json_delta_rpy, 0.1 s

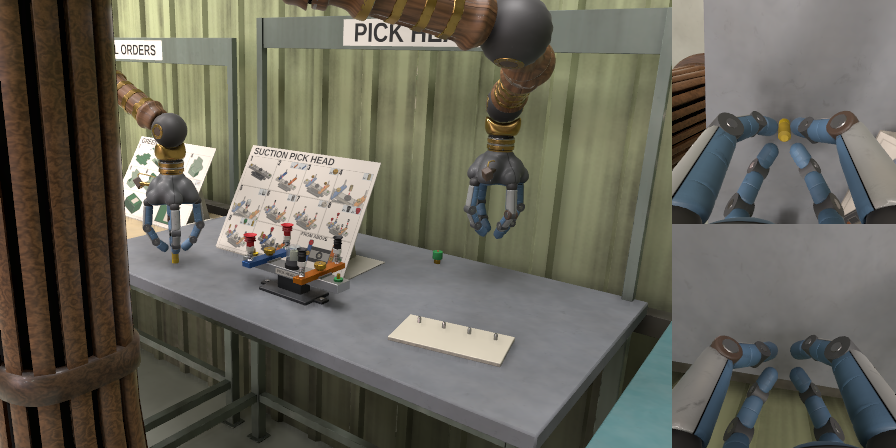R 766 -379 138, 0 0 -100, 54 84 0, 29, tips 0 -24 179, 25 0 179, 0 24 178, -25 0 179. L 367 276 49, 0 0 -100, 54 84 0, 29, tips 0 25 179, 24 0 178, 0 -24 179, -25 0 179. Base. Camera -524 -940 507, 76 60 -26, 63 -78 3

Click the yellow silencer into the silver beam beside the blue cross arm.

{"left": {"position": {"x": 0.6, "y": 0.3, "z": -3.3}}}
